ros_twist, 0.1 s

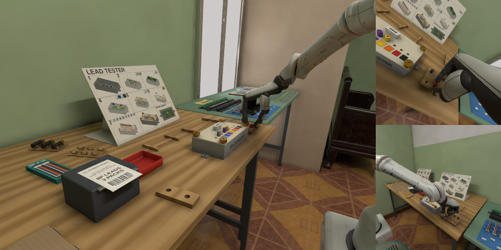R 486 -418 38, 7 0 -100, 100 -4 7, 6, tips 21 46 176, 22 86 178, 9 62 106, -14 57 94, -31 56 84. Base. Camera 255 513 317, 49 -82 -31, -85 -52 2

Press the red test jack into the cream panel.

twist: {linear: {x: 0.000, y: 0.000, z: 0.000}, angular: {x: 0.00, y: 0.00, z: 0.00}}
gripper: {position: 0.001}
thumb: {thumb_x: 0.000, thumb_y: 0.000, thumb_z: 0.000}
index: {index_x: 0.000, index_y: 0.000, index_z: 0.000}
middle: {middle_x: 0.000, middle_y: 0.000, middle_z: 0.000}
ring: {ring_x: 0.000, ring_y: 0.000, ring_z: 0.000}
little: {little_x: 0.000, little_y: 0.000, little_z: 0.000}
cmd_vel: {linear: {x: 0.000, y: 0.000}, angular: {z: 0.00}}
